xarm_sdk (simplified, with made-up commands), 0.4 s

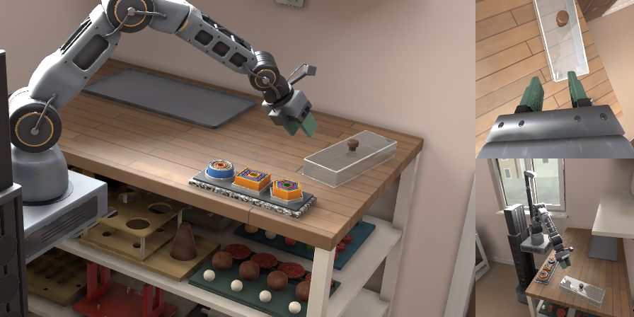R 506 -425 120, 48 -38 -79, -28 -92 27, 44. Base. Camera -1087 -1094 827, 80 42 -42, 49 -87 7
arm.set_servo_cartesian([505.5, -425.4, 120.1, 160.8, -33.5, -6.3])
arm.set_gripper_position(398)
base.move(0.0, 0.0, 0.0)

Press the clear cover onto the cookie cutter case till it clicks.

arm.set_servo_cartesian([537.3, -447.9, 120.3, 142.2, -16.0, 25.3])
base.move(0.1, 0.0, 0.0)
